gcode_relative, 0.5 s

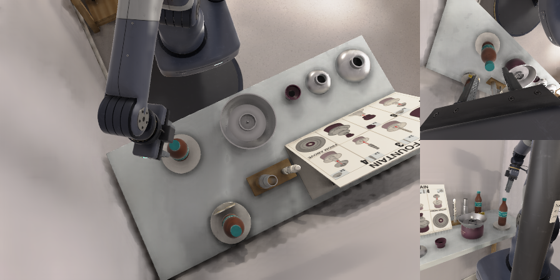R 427 -130 1126, 10 18 -98, -89 46 0, 56. Camera 567 -68 1871, -15 5 -99, 30 95 0

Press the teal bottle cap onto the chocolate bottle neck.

G91 G1 X-5.4 Y-9.7 Z50.4
